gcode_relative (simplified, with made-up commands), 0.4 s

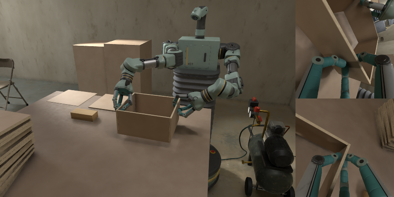R 762 -306 134, 71 0 -71, 0 -100 0, 2, tips 0 -17 145, 4 1 146, -5 1 147. L 646 -46 109, 0 -81 -58, 0 -58 81, 11, tips 0 26 133, 6 -2 126, -7 -3 127. Camera 1560 85 570, -88 -27 -39, -29 96 -1

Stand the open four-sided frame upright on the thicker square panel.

T1 G91 G1 X-0.6 Y0.4 Z2.4 A0.0 B0.0 C0.0 S20.9
T2 G91 G1 X-0.2 Y-0.4 Z2.5 A0.0 B0.0 C0.0 S0.0
